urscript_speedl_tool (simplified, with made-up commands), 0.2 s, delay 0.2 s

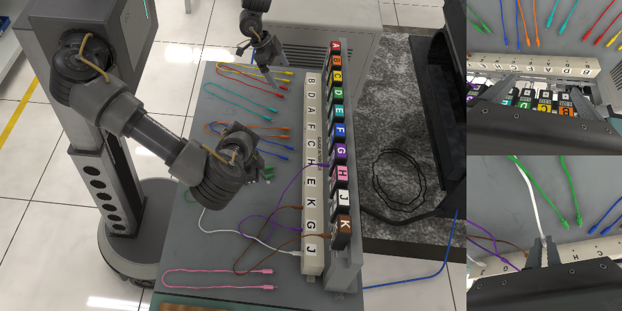R 102 1113 718, 50 87 -1, 4 -1 100, 11. L 165 952 1045, 51 84 -19, 35 0 94, 110. Base. Camera 1178, 0 81 59, 100 -1 0

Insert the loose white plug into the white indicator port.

right: speedl(in_tool([-0.091, -0.148, -0.100, 0.01, -0.01, 0.04]), a=5)
right: rq_move(255)
left: speedl(in_tool([0.000, 0.000, 0.000, 0.00, 0.00, 0.00]), a=5)
left: rq_move(0)
set_base([0.000, 0.000, 0.00])
